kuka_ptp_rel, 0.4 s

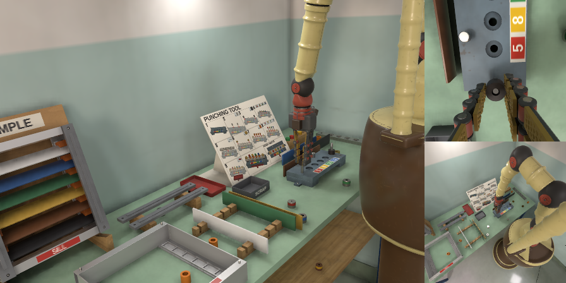R joints -16 20 50 99 1 12 -95, 440 122 919, -1 0 -100, -94 -35 1, 26. Torso joints 413. Base. Camera -640 997 1483, 86 -40 -33, -44 -89 -7

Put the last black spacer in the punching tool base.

PTP_REL {A1 0.02, A2 3.54, A3 1.17, A4 -2.51, A5 0.18, A6 -2.22, A7 -0.21}
GRIP(0.2)
